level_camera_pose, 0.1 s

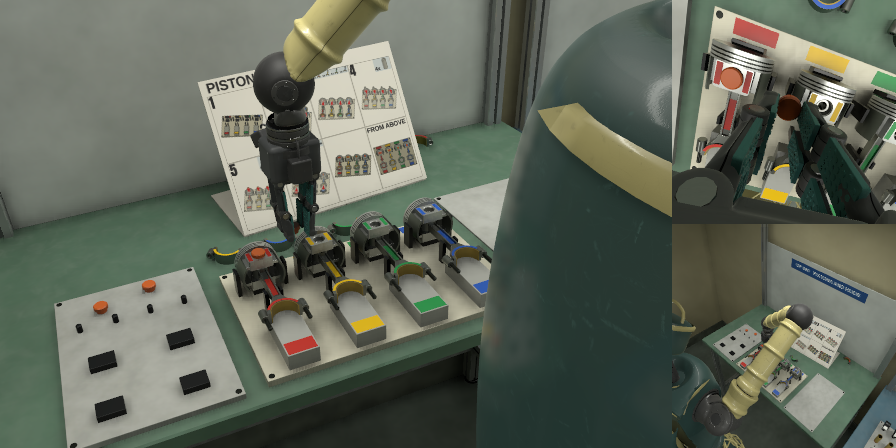R -93 554 909, -1 100 1, 91 1 42, 21. Base. Camera 675, -3 52 85, 100 5 0
R477638477499600501591501542021 B500500500

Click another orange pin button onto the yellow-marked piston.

R485641481500600501592500539000
